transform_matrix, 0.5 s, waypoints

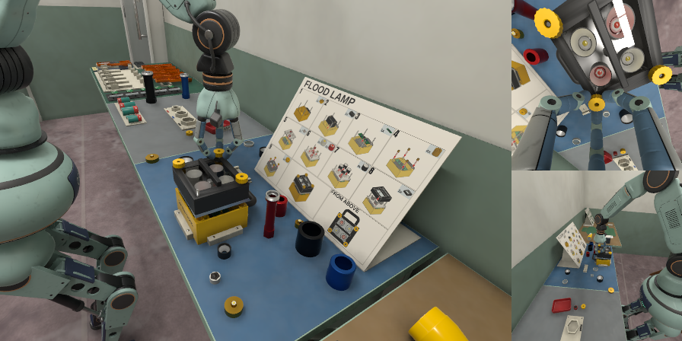R 366 -288 140, 0 0 -100, -54 84 1, 22, tips 0 -19 146, 16 9 146, -18 10 147. Base. Camera 124 -820 459, 46 71 -53, 85 -52 5
matrix: -0.842 -0.539 -0.004 0.366 -0.539 0.842 0.005 -0.288 0.001 0.006 -1.000 0.140; gripper: 0.022; thumb: 0.000 -0.019 0.146; index: 0.016 0.009 0.146; middle: -0.018 0.010 0.147
base: 0.000 0.000 0.000

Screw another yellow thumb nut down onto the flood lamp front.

matrix: -0.982 0.188 0.000 0.367 0.188 0.982 0.005 -0.287 0.001 0.005 -1.000 0.139; gripper: 0.005; thumb: 0.000 -0.012 0.143; index: 0.005 0.003 0.141; middle: -0.009 0.005 0.142
